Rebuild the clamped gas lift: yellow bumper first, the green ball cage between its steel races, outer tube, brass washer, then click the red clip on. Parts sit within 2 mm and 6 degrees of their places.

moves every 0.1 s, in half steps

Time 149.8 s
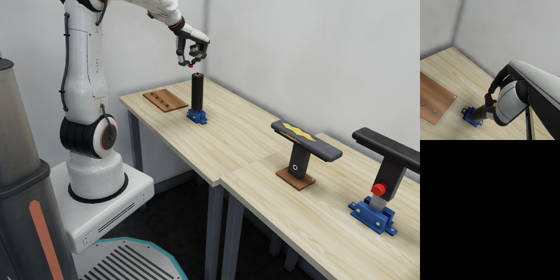C533 R488617567503600504575495565002t525550655i526582657m509564589r486560580l469560572e430532446

R548470442
R535484459
R520496477
R509502489
R503504495
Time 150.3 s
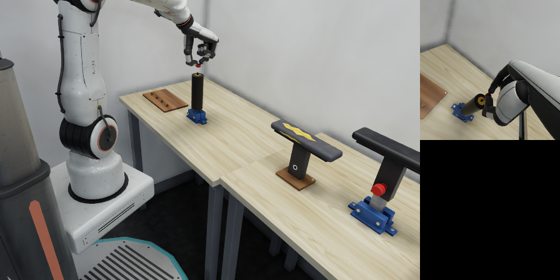C533 R495615559503600503575495565002t525550655i526582657m509564589r486560580l469560572e429531440

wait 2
R499498498
hold
R499504498500498500500
R497512499
R497518499
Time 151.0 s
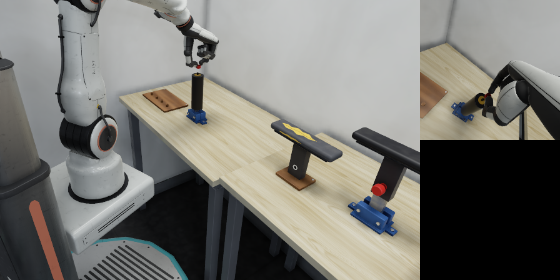C533 R495617559503600503575496566002t525550655i526582657m509564589r486560580l469560572e429531440

R497518499
R499514496
R499508496
R499502498
hold
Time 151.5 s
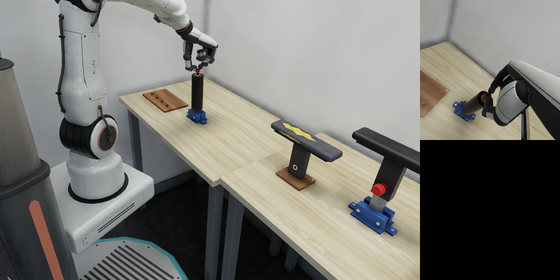C533 R494620559503600503575496566002t525550655i526582657m509564589r486560580l469560572e430531440

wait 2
R501500497
R501502497
R499502498
R499502498t501511495r500501499
R499502498
